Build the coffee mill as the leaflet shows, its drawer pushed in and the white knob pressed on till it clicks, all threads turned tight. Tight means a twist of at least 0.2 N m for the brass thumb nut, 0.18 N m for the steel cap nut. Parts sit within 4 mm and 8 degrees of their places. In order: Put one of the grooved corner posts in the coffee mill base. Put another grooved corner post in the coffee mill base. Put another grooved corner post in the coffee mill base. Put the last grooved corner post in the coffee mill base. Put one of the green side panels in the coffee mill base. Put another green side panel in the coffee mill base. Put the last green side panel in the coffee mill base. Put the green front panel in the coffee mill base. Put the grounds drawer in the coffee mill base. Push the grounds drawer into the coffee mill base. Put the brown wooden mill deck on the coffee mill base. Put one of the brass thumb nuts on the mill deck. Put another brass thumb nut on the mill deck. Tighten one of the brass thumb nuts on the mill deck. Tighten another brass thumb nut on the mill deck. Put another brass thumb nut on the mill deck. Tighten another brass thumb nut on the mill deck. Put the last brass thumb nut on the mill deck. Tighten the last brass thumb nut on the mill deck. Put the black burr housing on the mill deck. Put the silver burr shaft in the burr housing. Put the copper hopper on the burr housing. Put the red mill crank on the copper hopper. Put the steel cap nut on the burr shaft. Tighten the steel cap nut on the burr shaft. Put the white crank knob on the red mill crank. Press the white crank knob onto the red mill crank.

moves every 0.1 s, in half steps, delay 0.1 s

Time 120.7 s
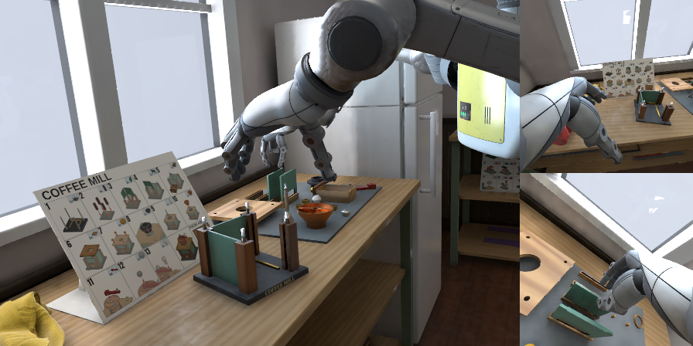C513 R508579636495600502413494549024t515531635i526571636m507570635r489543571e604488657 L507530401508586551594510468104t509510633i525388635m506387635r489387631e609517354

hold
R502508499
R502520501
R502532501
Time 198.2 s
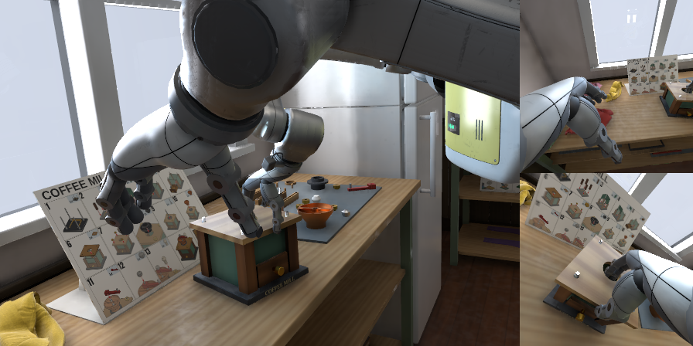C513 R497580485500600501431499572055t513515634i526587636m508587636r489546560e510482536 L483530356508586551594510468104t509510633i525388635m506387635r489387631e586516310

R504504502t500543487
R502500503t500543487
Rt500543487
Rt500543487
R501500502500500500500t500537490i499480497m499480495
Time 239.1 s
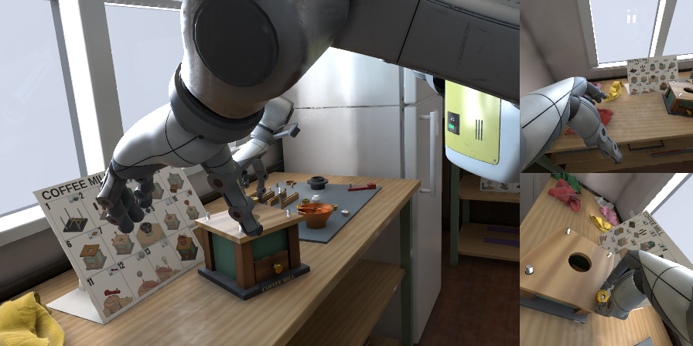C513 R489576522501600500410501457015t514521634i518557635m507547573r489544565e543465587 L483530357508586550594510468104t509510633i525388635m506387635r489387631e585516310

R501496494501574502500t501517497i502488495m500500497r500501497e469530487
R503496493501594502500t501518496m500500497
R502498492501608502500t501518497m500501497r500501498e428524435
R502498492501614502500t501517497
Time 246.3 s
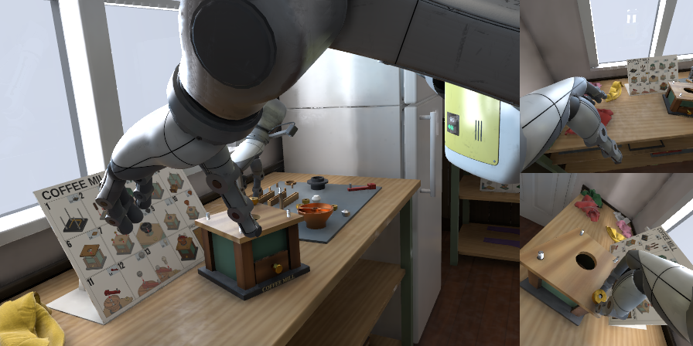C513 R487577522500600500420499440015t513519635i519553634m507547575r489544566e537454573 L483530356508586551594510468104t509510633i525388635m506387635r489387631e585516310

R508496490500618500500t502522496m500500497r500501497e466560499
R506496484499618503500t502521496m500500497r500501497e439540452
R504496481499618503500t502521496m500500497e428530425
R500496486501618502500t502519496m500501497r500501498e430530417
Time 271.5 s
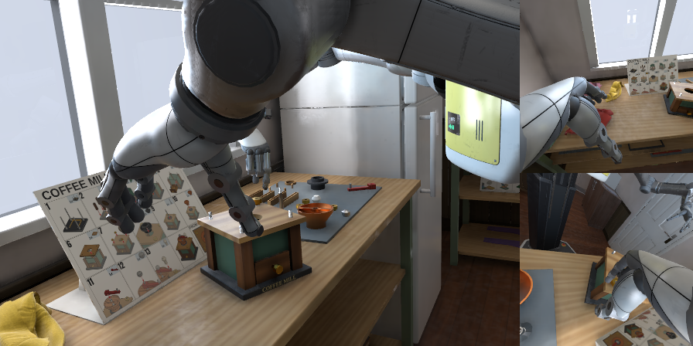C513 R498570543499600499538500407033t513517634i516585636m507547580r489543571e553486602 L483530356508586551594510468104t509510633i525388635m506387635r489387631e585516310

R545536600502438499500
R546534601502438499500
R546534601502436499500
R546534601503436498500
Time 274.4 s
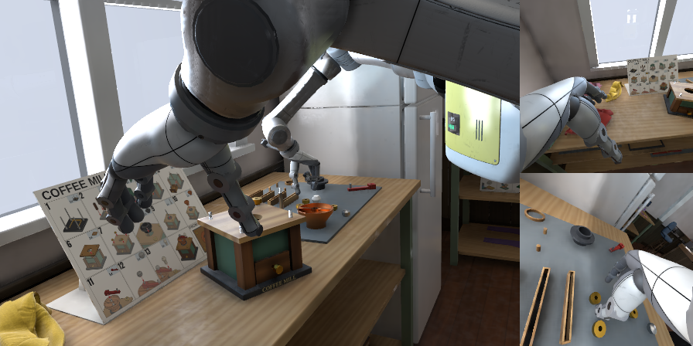C513 R532600624500600500586500551033t513517634i516585636m507547580r489543571e570490611 L483530356508586550594510468104t509510633i525388635m506387635r489387631e585516310

R498528497t501506500i500493500
R501534497t501504500i501495500
R501530497t501510498i502487497m500500499r500500499
R503524498t500500499i500498500m499500500r500501500
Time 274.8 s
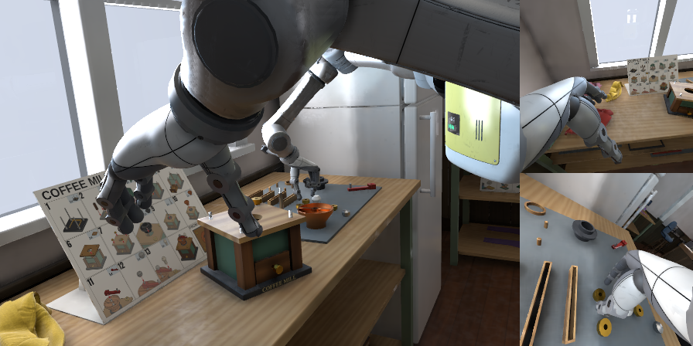C513 R532606623500600500586500551022t514524634i516577636m507547580r489543571e566492609 L483530356508586550594510468104t509510633i525388635m506387635r489387631e585516310

Rt500499500i499502500
R502502499r500500501
hold
R502498499502500499500m501500500
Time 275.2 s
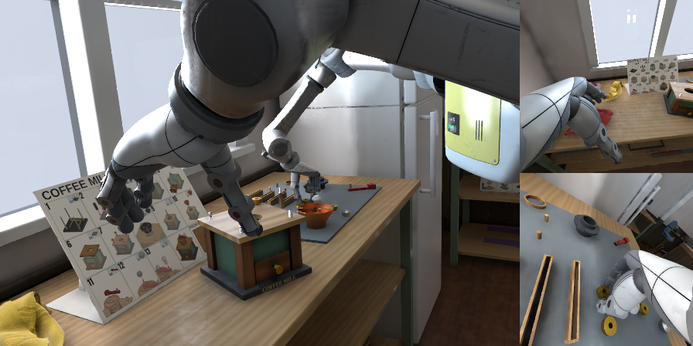C513 R532609623500600500586500551019t514526634i516575635m506547580r489544571e565494609 L483530356508586550594510468104t509510633i525388635m506387635r489387631e585516310

hold
hold
Rt500501500i500498500
Rt501504500i500495500
Ri500495500
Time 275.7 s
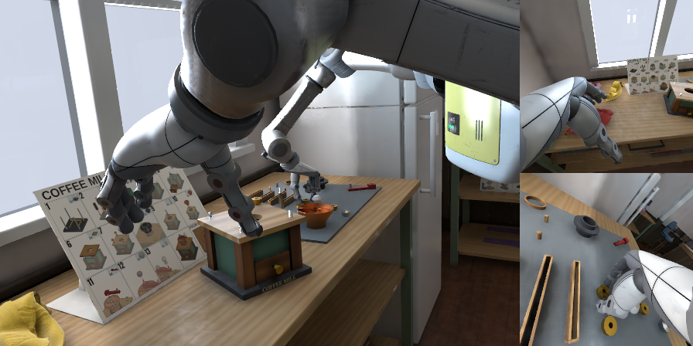C513 R532609623501600500586499551019t514526634i516575635m507547580r489543572e564495609 L483530356508586550594510468104t509510633i525388635m506387635r489387631e585516310

Rt501504500i500495500
Rt500503500i500495500
Rt500503500i500495500
Rt500499500i500498499
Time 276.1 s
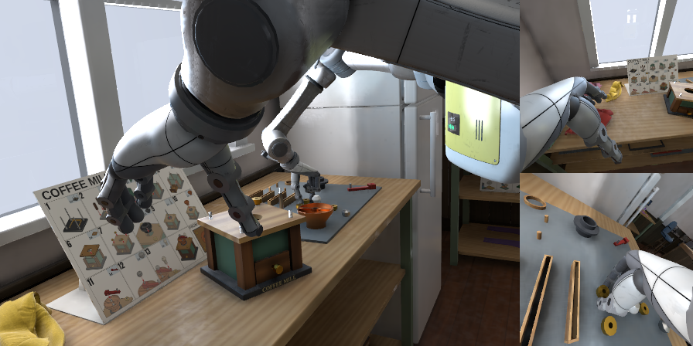C513 R532609623501600500586499551012t515530634i516570636m507547580r489543572e565495609 L483530356508586550594510468104t509510633i525388635m506387635r489387631e585516310

Rt500505499i501494498m500500499r500500499
Rt501511497i502489497m500500496r500500497
Rt501515496i502487496
R502494499t501515496m500500496r500500497
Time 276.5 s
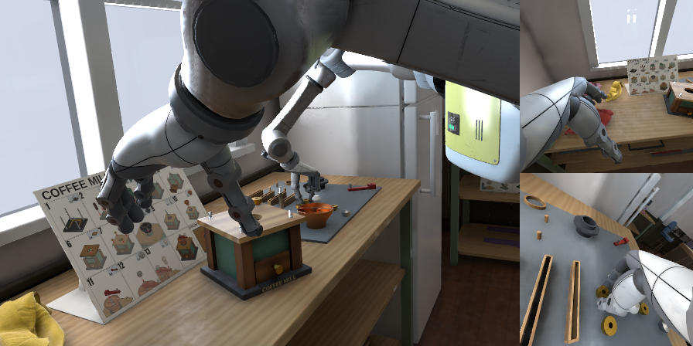C513 R532609623501600500586499551011t515530634i517567635m507547579r489543571e565495609 L483530356508586550594510468104t509510633i525388635m506387635r489387631e585516310

R502474499t501515496i502487496m500500497r500500497
R500450493500496500500t501515496m500500497r500500497
R496434465500486500500t501515496m500500497r500500497
R493430435500476500500t501514496m500500497r500501497
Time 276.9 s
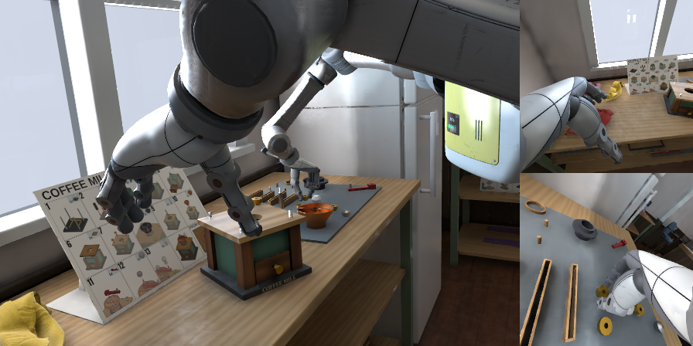C513 R531604622500600500585500552010t515531634i517567635m507547574r489544567e567491610 L483530356508586550594510468104t509510633i525388635m506387635r489387631e585516310

R489442411500466500500t501514496m500500497r500501497
R486460399500460500500t501514496m500500497r500501497
R484472393500458500500t501514496m500500497r500501497
R486474392499458498500t501514496m500501498e458488480
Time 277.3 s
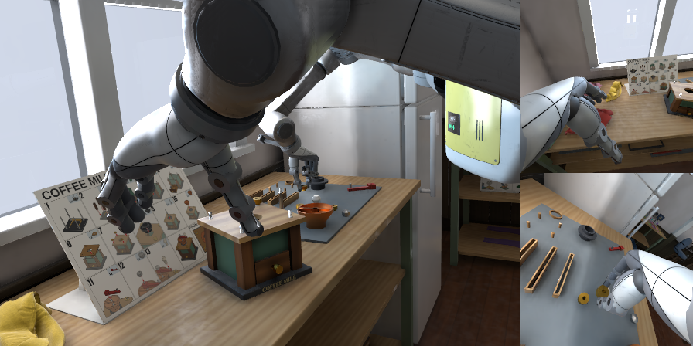C513 R529592605500600500571500571010t515531634i517567635m507547570r489545563e569485609 L483530356508586550594510468104t509510633i525388635m506387635r489387631e585516310

R486474392499458498500t501514496m500501498r500501499e450490476
R485472395499458498500t501514496r500501499e444492470
R487474394500458500500t501514497
R487474394500458500500t501514497
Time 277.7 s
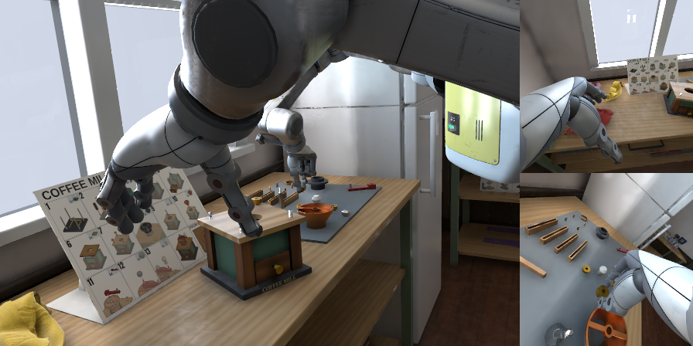C513 R525586582500600500545500589010t515531634i517567635m507548568r489546560e559482604 L483530356508586550594510468104t509510633i525388635m506387635r489387631e585516310

R484474393499458498500t502514496
R485474395499458498500
R485472395498458501500e428488440
R485474395498458501500
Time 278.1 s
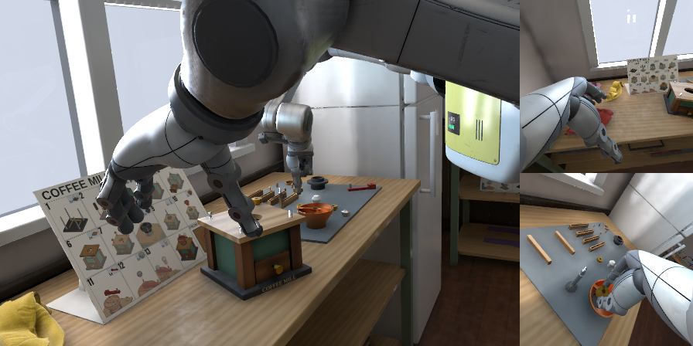C513 R522581558500600501514499599010t515532634i517567635m507548568r489546560e545482595 L483530356508586550594510468104t509510633i525388635m506387635r489387631e585516310

R485474395499458498500
R487474394499458498500
R486474396500458500500
R485472395498458501500
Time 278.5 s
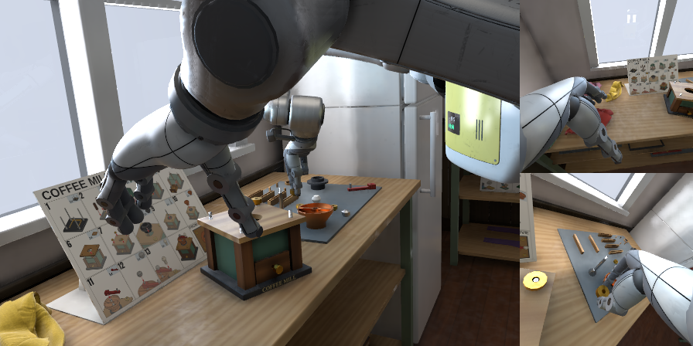C513 R518575535500600501483499598010t515532634i517567635m507548568r489546560e530480579 L483530356508586550594510468104t509510633i525388635m506387635r489387631e585516310

R485472395497458499500e454482413
R486474396497458499500e461478416
R486474396498458501500e466482417
R488480402498460501500e472486422
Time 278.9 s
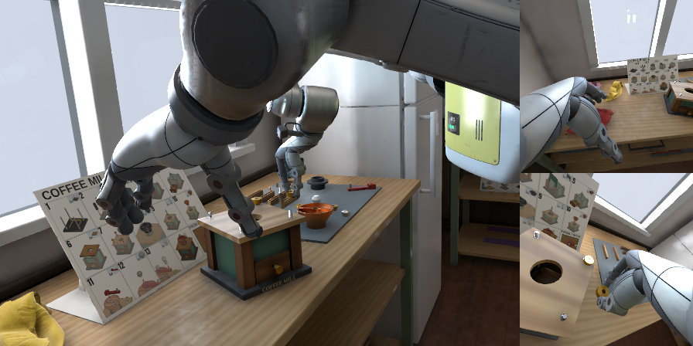C513 R515570512500600500453500588010t515532634i517567635m507548568r489546560e519476560 L483530356508586551594510468104t509510633i525388635m506387635r489387631e585516310

R492500433499472498500
R495520467497486499500
R499520491498494501500
hold
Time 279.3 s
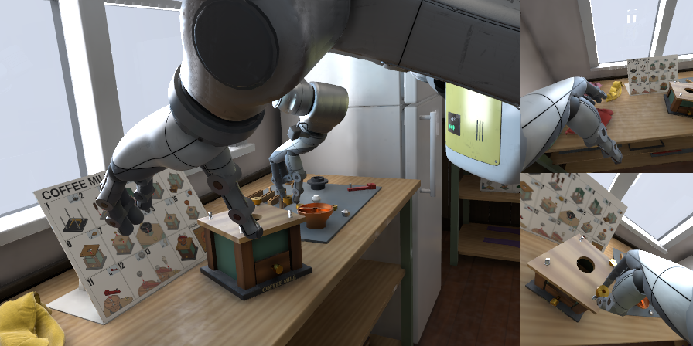C513 R512570496500600500435500576010t515532634i517567635m507548568r489546560e514476548 L483530356508586551594510468104t509510633i525388635m506387635r489387631e585516310

hold
hold
hold
hold
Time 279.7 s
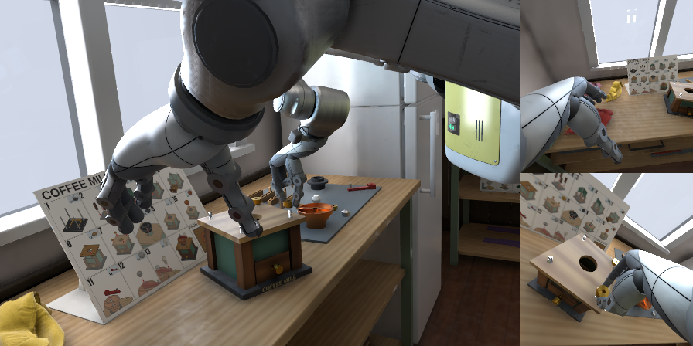C513 R512571496500600500434500576010t515532634i517567635m507548568r489546560e514477547 L483530356508586551594510468104t509510633i525388635m506387635r489387631e585516310

hold
R502498506
hold
hold
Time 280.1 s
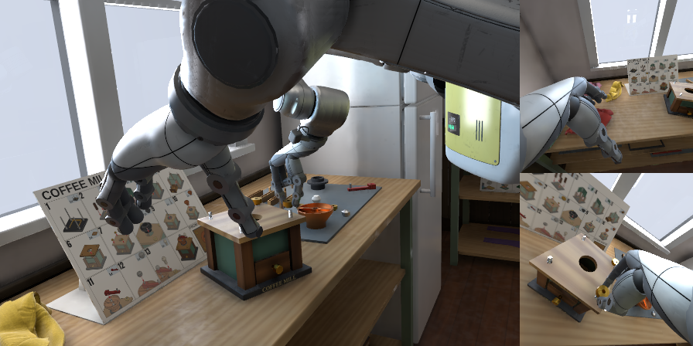C513 R512570496500600500434500576010t515532634i517567635m507548568r489546560e514477547 L483530356508586551594510468104t509510633i525388635m506387635r489387631e585516310

hold
R505502504498500501500
R506504506498500504500
R504504507
R503504505
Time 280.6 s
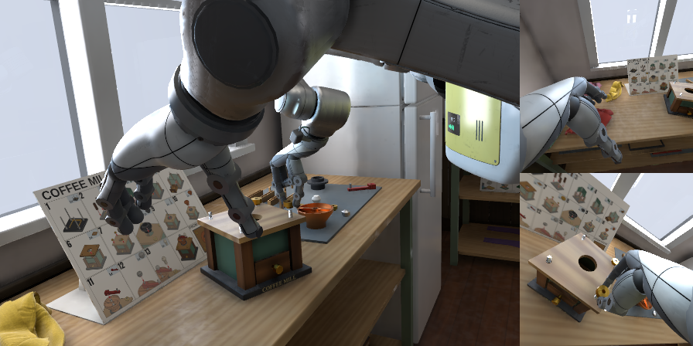C513 R512571497499600499434500575010t515532634i517567635m507548568r489546560e514477548 L483530356508586551594510468104t509510633i525388635m506387635r489387631e585516310

hold
hold
hold
R503498501499500498500
R502498499501500497500
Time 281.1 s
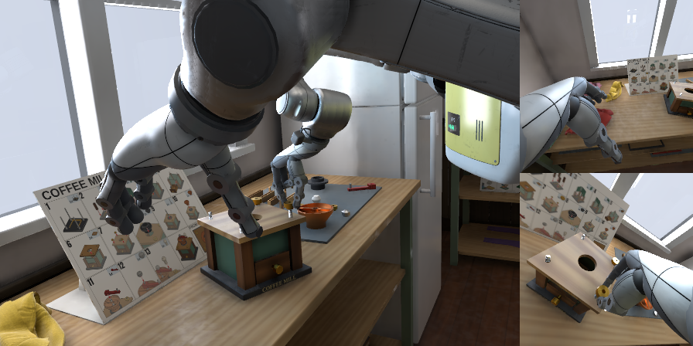C513 R513572497498600499434499576010t515532634i517567635m507548568r489546560e514477548 L483530356508586551594510468104t509510633i525388635m506387635r489387631e585516310

R502502499
hold
R502502503
R502500503
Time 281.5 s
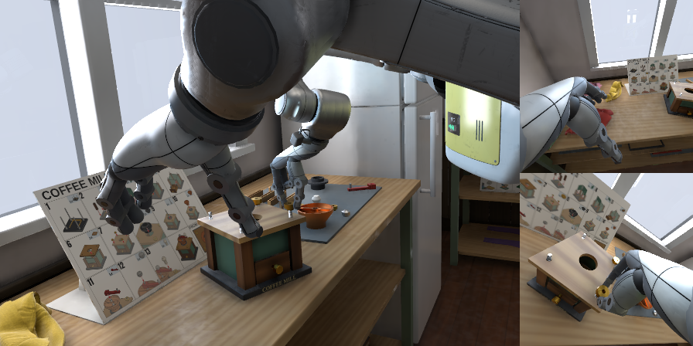C513 R513572497500600500434500576010t515532634i517567635m507548568r489546560e514478547 L483530356508586551594510468104t509510633i525388635m506387635r489387631e585516310

hold
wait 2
R501500502
R502502503498500501500
R502506503
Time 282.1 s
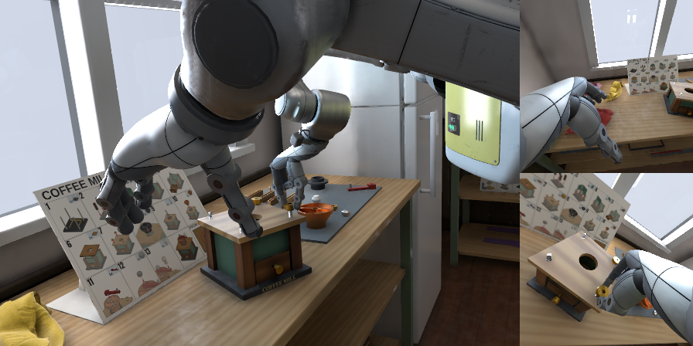C513 R513572497500600500434500576010t515532634i517567635m507548568r489546560e514478547 L483530356508586551594510468104t509510633i525388635m506387635r489387631e585516310

R502508503
R501508502
R503508501
R503510501
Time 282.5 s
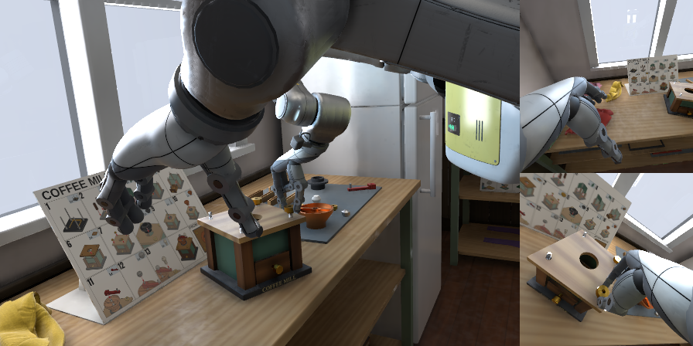C513 R512574497499600499434500576010t515532634i517567635m507548568r489546560e513479548 L483530356508586551594510468104t509510633i525388635m506387635r489387631e585516310

R504510502
R502506503
hold
hold
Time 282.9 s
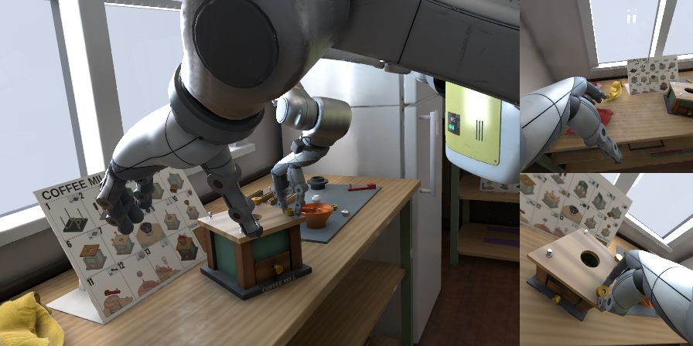C513 R513576497499600499435500576010t515531634i517567635m507548568r489546560e513481547 L483530356508586551594510468104t509510633i525388635m506387635r489387631e585516310

R502498499500516500500
R501496494502536499500
R499496496501570497500e490522478
R501496497500600500500e491512475
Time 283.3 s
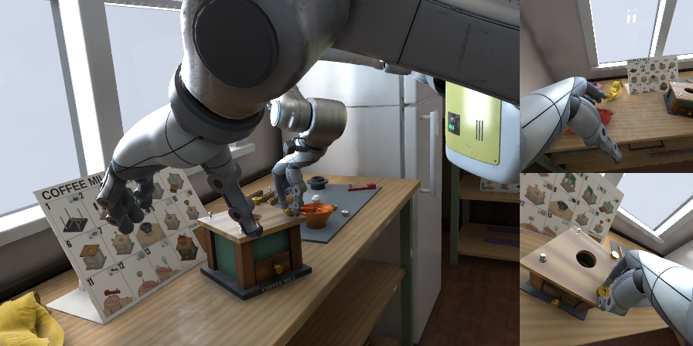C513 R513576497500600500450500586010t516532634i517568636m507548568r489546560e512482545 L483530356508586550594510468104t509510633i525388635m506387635r489387631e585516310

R501498497500614500500e493516486
R499498498500616500500
R500498500498616501500
R501498502498616501500
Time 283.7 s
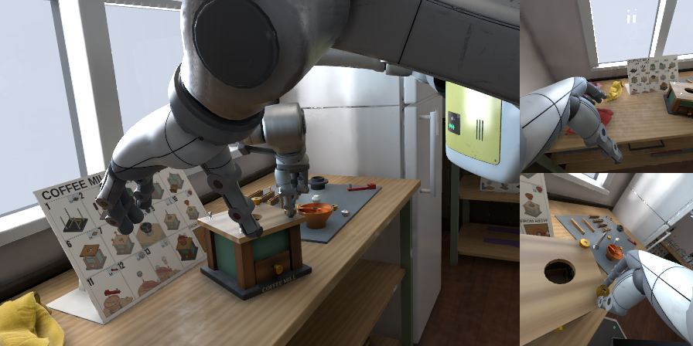C513 R513576496500600500530500595009t516533633i517569636m507548568r489546560e511487543 L483530356508586551594510468104t509510633i525388635m506387635r489387631e585516310

R499496503498618501500
R499496503500618500500e518526560
R501498502497618499500
R501498502497616499500e535530585
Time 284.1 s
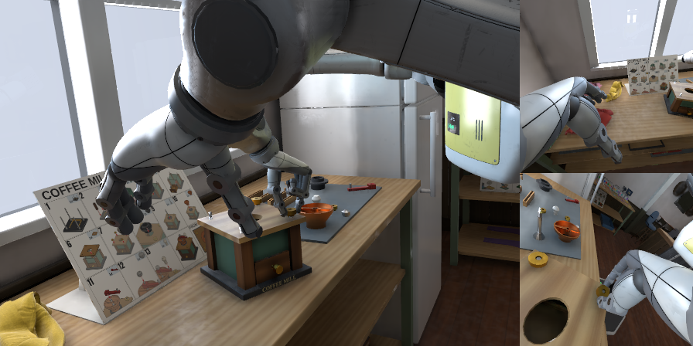C513 R513576496500600501592500540010t516533634i517568636m507548568r489546560e513494554 L483530356508586551594510468104t509510633i525388635m506387635r489387631e586516310

R501496504498618501500
R501498504498618501500
R502498503498618501500
R502496503497616499500
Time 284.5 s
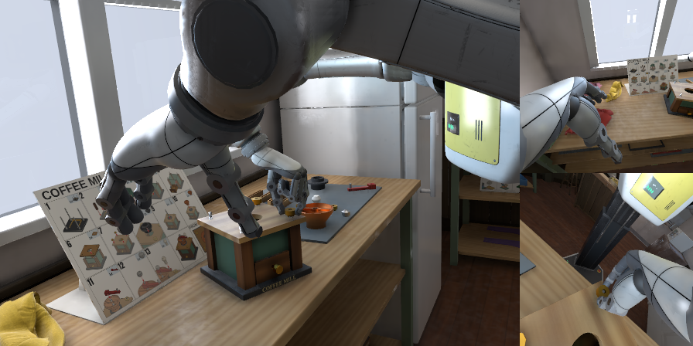C513 R512576496499600501590501456010t516532634i517568636m507548567r489546560e522498572 L483530356508586551594510468104t509510633i525388635m506387635r489387631e586516310

R503498505497616499500
R503498505498618501500
R505498504498610501500e553454547
R505496504497602502500
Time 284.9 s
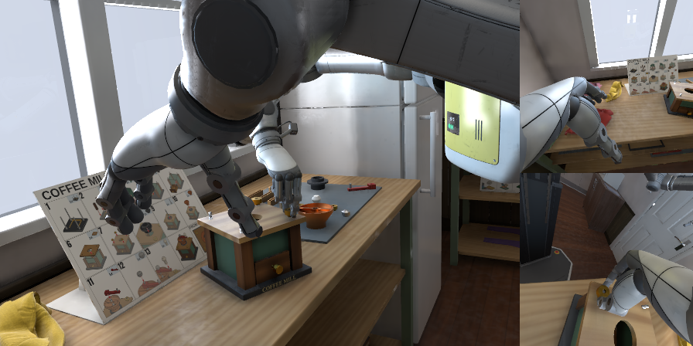C513 R512576496500600501526501403010t516532634i517568635m507548567r489546560e535495589 L483530356508586551594510468104t509510633i525388635m506387635r489387631e586516310

R504496502497574502500e516434502
R506496501496534501500
hold
R506496501500500500500
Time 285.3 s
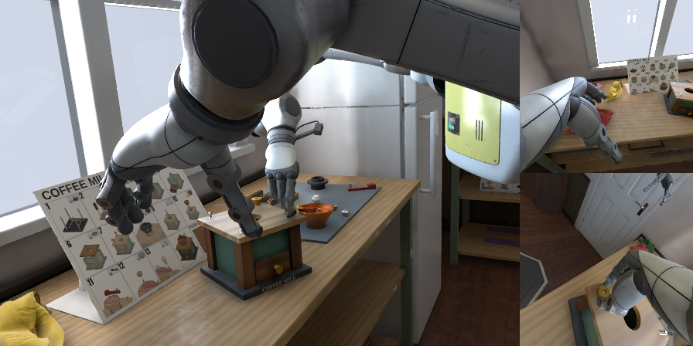C513 R512576496500600499483499401010t516532634i517568635m507548567r489546560e540484591 L483530356508586551594510468104t509510633i525388635m506387635r489387631e585516310

R506496501
R503498501
hold
hold
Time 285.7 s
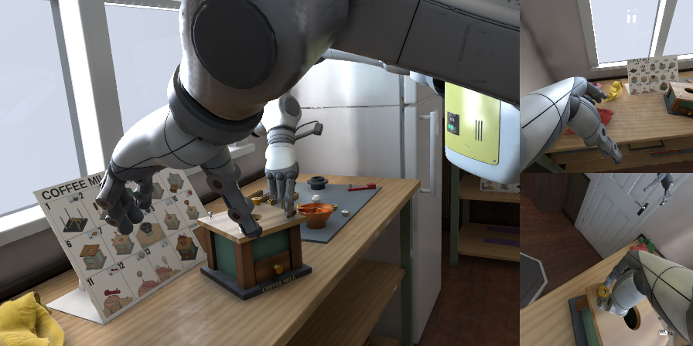C513 R512576496500600500484500401010t516532634i517568635m507548567r489546560e540484591 L483530356508586551594510468104t509510633i525388635m506387635r489387631e585516310

hold
hold
R503498501
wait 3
R504498502t502509498i501491498
R506498501500498500500t500502500i500498500
R506498501500488500500t500499500i500501500
R504498502500472500500
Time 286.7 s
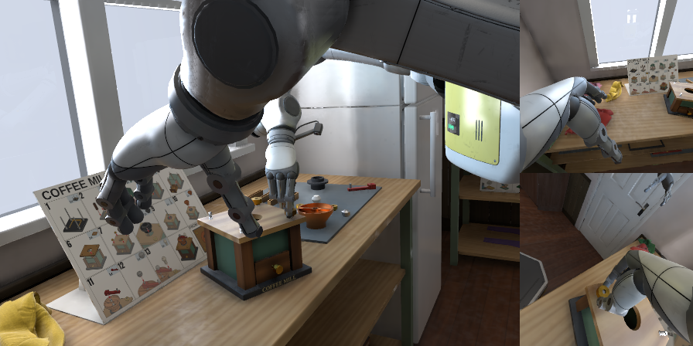C513 R512576496500600500485500401011t515531634i516569636m507548567r489546560e540484591 L483530356508586551594510468104t509510633i525388635m506387635r489387631e585516310

R502500503500438500500t500500499
R501500502500406500500t500499500i500501500
R503500501500388500500t499496500i500503500
R502500499500380500500t499495500i500503499
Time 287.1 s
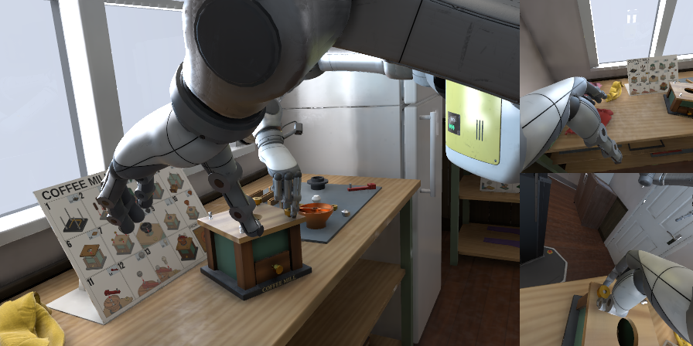C513 R512576496500600500537500407014t515529634i516571636m507548567r489546560e537494590 L483530356508586550594510468104t509510633i525388635m506387635r489387631e585516310

R502498499500380500500t499497500i500503499m500500501r500499501
R502496499502380499500t500500501m500499506r500498505e427502402
R503498501503380501500t500501500r500498508
R501498502504380502500m499500506r500499508
